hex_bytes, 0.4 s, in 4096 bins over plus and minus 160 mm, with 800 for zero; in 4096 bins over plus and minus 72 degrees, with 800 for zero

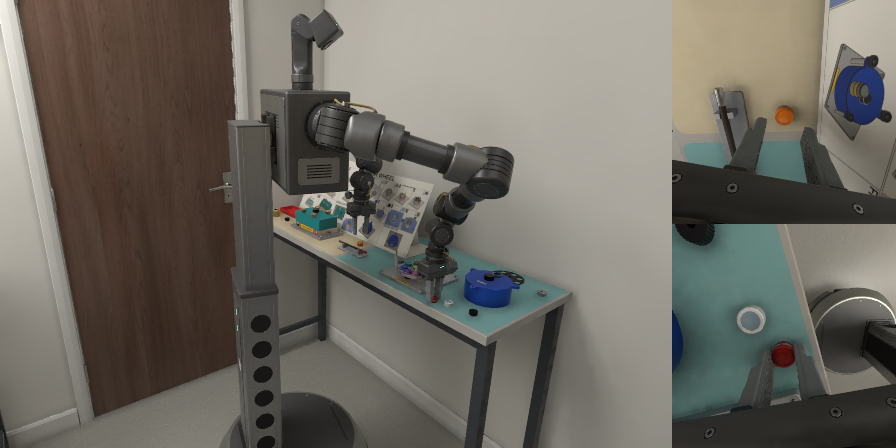R 307 622 1228, 0 100 -1, -85 0 -52, 24. L 107 576 1711, 0 100 0, 93 0 37, 39. Base. Camera 639, 0 30 95, 100 -1 0

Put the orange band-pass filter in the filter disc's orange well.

7A77B756680280075CE01800800800800800800A63800800800
